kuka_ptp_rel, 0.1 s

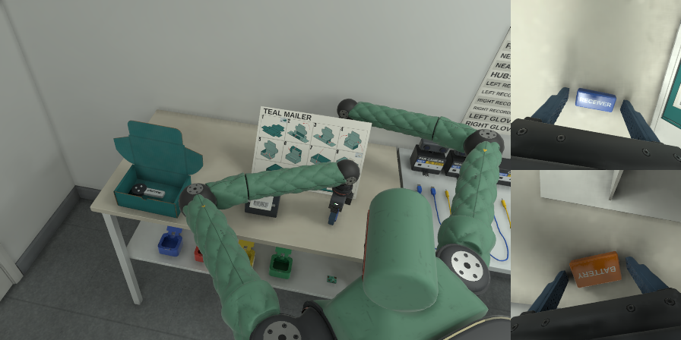R joints 101 57 -108 90 95 -80 45, 839 -459 816, 0 0 -100, 23 97 0, 94. L joints 82 5 -87 110 83 -94 -33, 530 -242 815, 0 0 -100, 68 -73 0, 84. Torso joints 515. Base. Camera -164 449 1891, 65 -33 -69, -41 -91 5

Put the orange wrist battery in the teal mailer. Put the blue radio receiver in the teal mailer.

R: PTP_REL {A1 -0.04, A2 -0.03, A3 0.04, A4 -0.08, A5 0.05, A6 0.00, A7 -0.04}
R: GRIP(60.3)
L: GRIP(48.4)
